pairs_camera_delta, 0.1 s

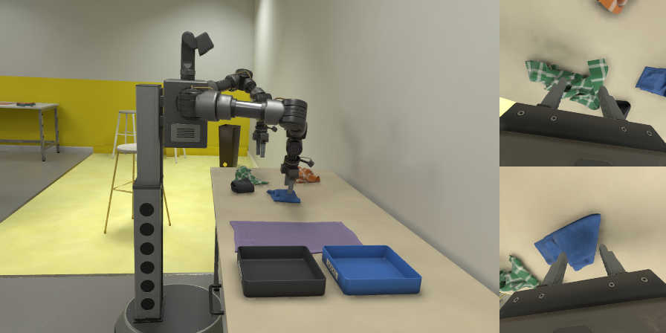R 177 93 1858, -8 88 48, 13 48 -87, 60. L 57 -67 2189, -5 97 22, 31 23 -92, 60. Base. Camera 1385, 5 -97 -22

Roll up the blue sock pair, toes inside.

R: position x=+2 y=+13 z=+1 rotation rx=+2.2 ry=+4.9 rz=+1.6 | L: position x=+0 y=+0 z=+0 | base forward=+0 left=+0 turn_left=+0.0
